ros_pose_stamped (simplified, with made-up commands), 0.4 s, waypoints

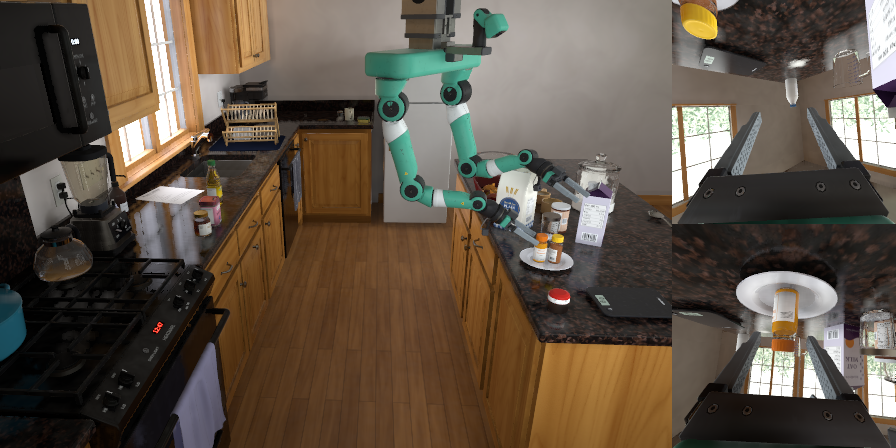R 445 69 96, 71 46 -53, -54 84 0, 68. L 534 212 235, 91 -8 -41, 9 100 0, 68. Base. Camera 1124 -1606 867, -65 65 -39, 71 70 -2
right_pose: {position: {x: 0.4448, y: 0.0686, z: 0.0959}, orientation: {x: -0.244, y: 0.840, z: 0.137, w: 0.464}}
right_gripper: {position: 0.0675}
left_pose: {position: {x: 0.5336, y: 0.2123, z: 0.2355}, orientation: {x: 0.036, y: 0.840, z: -0.026, w: 0.541}}
left_gripper: {position: 0.0682}
base: {forward: 0.0000, left: 0.0000, turn_left: 0.000}

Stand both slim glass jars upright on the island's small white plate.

right_pose: {position: {x: 0.3893, y: 0.0335, z: 0.1575}, orientation: {x: -0.244, y: 0.840, z: 0.137, w: 0.465}}
left_pose: {position: {x: 0.5335, y: 0.2124, z: 0.2355}, orientation: {x: 0.036, y: 0.840, z: -0.025, w: 0.541}}
